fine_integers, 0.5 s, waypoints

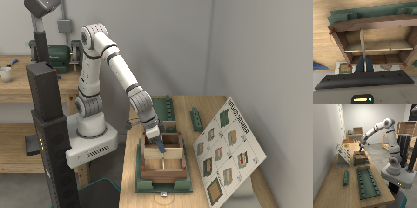R 120 -518 969, 25 -28 -93, 60 79 -7, 5. Camera -509 -1266 1717, 55 68 -48, 78 -62 1
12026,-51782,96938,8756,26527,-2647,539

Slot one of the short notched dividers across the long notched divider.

11774,-52076,96167,8884,26392,-1740,34
